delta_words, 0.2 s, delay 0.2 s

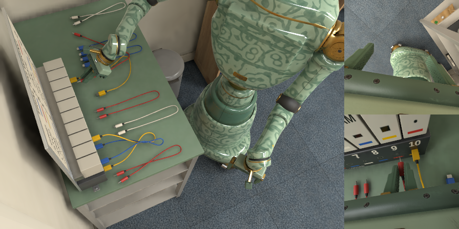R -268 1122 704, -65 70 -30, -43 -1 90, 12. L 386 1251 358, 0 100 0, -87 0 50, 110. Base. Camera 2041, 7 89 44, 100 -8 0

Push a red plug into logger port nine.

R left 9 down 29 near 13 tipaway 0 close 12 L right 0 tipaway 0 B500500500
